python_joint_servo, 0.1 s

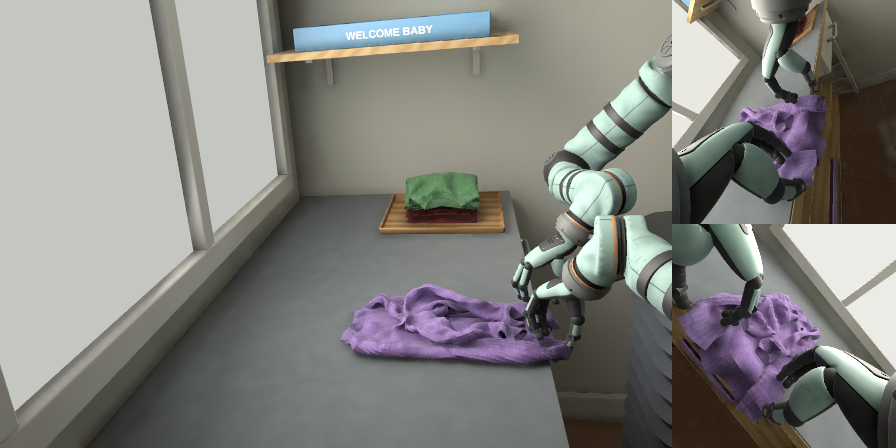R joints 46 24 -74 121 50 -125 128, 341 2 811, 0 0 -100, 100 9 0, 31, tips 12 17 105, 18 61 105, 3 61 106. L joints 20 53 -46 134 51 -73 45, 335 130 812, 0 0 -100, -71 70 0, 31, tips 13 -18 104, 18 -62 105, 3 -61 105. Torso joints 250. Base. Camera 461 967 1290, 21 -92 -32, -98 -20 -9
right.servo_j([0.801, 0.411, -1.289, 2.119, 0.877, -2.184, 2.236])
right.gripper.move(0.031)
right.move_thumb(0.012, 0.017, 0.105)
right.move_index(0.018, 0.061, 0.105)
right.move_middle(0.003, 0.061, 0.106)
left.servo_j([0.357, 0.924, -0.797, 2.335, 0.884, -1.275, 0.789])
left.gripper.move(0.031)
left.move_thumb(0.013, -0.018, 0.104)
left.move_index(0.018, -0.062, 0.105)
left.move_middle(0.003, -0.061, 0.105)
torso.move(0.250)
base.move(0.000, 0.000, 0.000)

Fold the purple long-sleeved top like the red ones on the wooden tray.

right.servo_j([0.801, 0.396, -1.231, 2.159, 0.958, -2.284, 2.254])
right.gripper.move(0.032)
right.move_middle(0.004, 0.061, 0.106)
left.servo_j([0.387, 0.934, -0.772, 2.384, 0.935, -1.357, 0.872])
left.move_thumb(0.013, -0.017, 0.104)
